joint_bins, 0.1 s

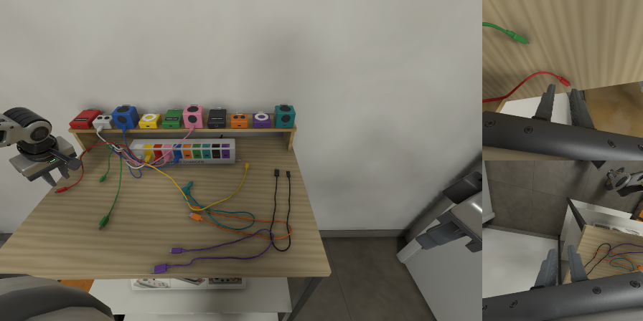R joints 84 54 -78 122 88 -88 16, 392 -167 194, 11 14 -98, -78 63 0, 19. L joints 67 100 -94 87 72 -60 83, 270 675 68, 1 36 -93, -100 7 2, 25. Torso joints 464. Base. Head 25 42. Camera 116 35 504, 67 31 -67, 42 -91 0

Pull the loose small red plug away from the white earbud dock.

128 128 128 128 128 128 128 44 128 124 130 122 129 121 142 57 128 128 128 128 128 128
